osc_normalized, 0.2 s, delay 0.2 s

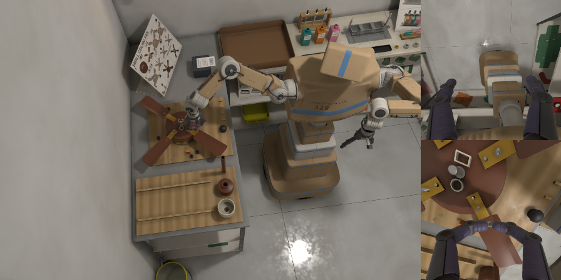R 45 -712 125, 0 1 -100, -33 94 1, 6, tips 0 -13 130, 0 10 131. L 282 92 152, 0 0 -100, 0 -100 0, 126, tips 0 75 146, 0 -74 147. Base. Camera 972 -636 1754, -46 -1 -89, 11 99 -7

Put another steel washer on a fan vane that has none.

[-0.007, -0.031, -0.053, -0.003, 0.008, 0.100, 1.00, 0.000, 0.000, 0.000, 0.000, 0.000, 0.000, 0.000, 0.000, 0.000, 0.000, 0.000, 0.000, -1.00, 0.000, 0.000, 0.000, 0.000, 0.000, 0.000, 0.000, 0.000, 0.000]
